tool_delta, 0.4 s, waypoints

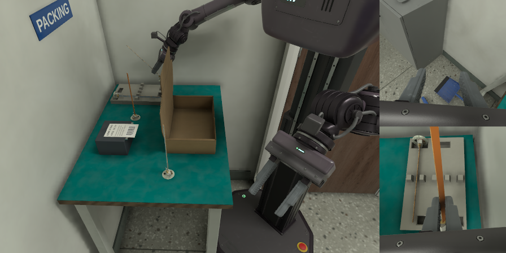R -175 555 1100, -59 81 -1, -2 -1 100, 7. L 143 406 277, -60 64 -48, -62 0 78, 50. Base. Camera 685, -1 64 77, 100 1 0

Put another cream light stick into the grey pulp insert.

R517508532490447504493 L500500500 B500500500
